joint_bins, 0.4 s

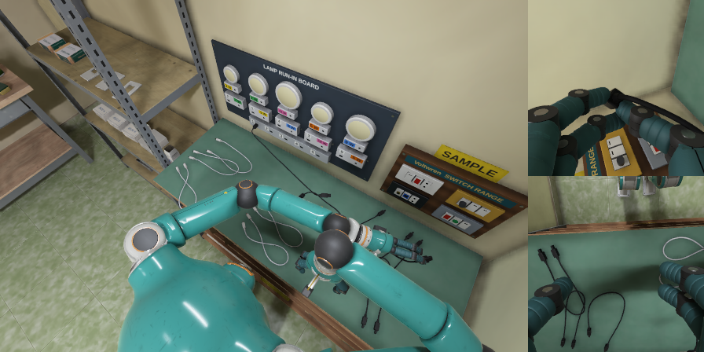R joints 112 78 -49 137 126 -100 1, 284 -178 282, 0 1 -100, 0 100 1, 80, tips 0 -49 146, 12 47 146, -12 47 146. L joints 99 8 -60 79 41 -31 19, 491 -361 270, 33 -91 -25, 15 31 -94, 0, tips 0 8 144, 12 -13 147, -12 3 143. Torso joints 435. Base. Camera 96 -203 1024, 40 38 -83, 61 -79 -7

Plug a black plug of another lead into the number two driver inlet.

128 128 128 128 128 128 128 162 128 128 128 128 128 128 128 128 128 127 123 127 123 125 131 127 0 128 128 128 128 128 128 128 128 128 128 128 128 128
